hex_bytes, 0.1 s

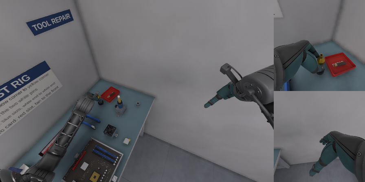R 315 365 283, -24 96 16, 78 9 61, 96, tips 15 -12 123, 21 106 124, 4 106 125, -13 107 122. L -274 637 499, 35 81 46, 79 0 -61, 8, tips 15 -29 124, 16 -61 125, 7 -44 69, -10 -40 61. Base. Camera 1527, 0 75 67, 100 0 0

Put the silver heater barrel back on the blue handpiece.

8008008008008008000008008008008008008008008008008008008008758AA7317ED7FE821FFF800800800800800800800800800800800800800800800
